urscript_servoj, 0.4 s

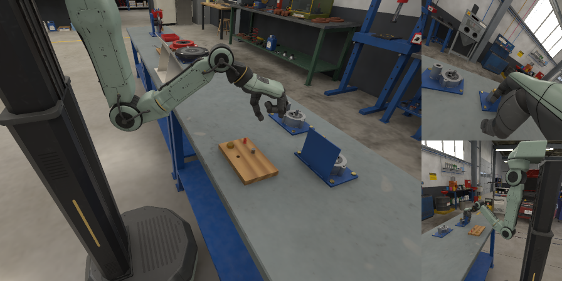R joints 17 -3 130 -7 -75 11, 546 -151 142, 25 -8 -97, 85 -47 25, 28, tips 19 23 148, 20 89 150, 8 52 89, -14 48 79. Torso joints 731. Base. Camera 112 -688 518, 30 75 -60, 93 -36 1
servoj([0.3048, -0.0565, 2.2695, -0.1191, -1.3169, 0.1850])
rq_move(192)
set_thumb([0.019, 0.023, 0.148])
set_index([0.020, 0.089, 0.150])
set_middle([0.008, 0.052, 0.089])
set_ring([-0.014, 0.048, 0.079])
set_torso([0.731])
set_base([0.000, 0.000, 0.0000])

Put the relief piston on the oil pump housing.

servoj([0.5113, -0.0502, 2.2925, 0.0694, -1.5724, -0.0930])
set_base([0.000, 0.000, -0.0002])
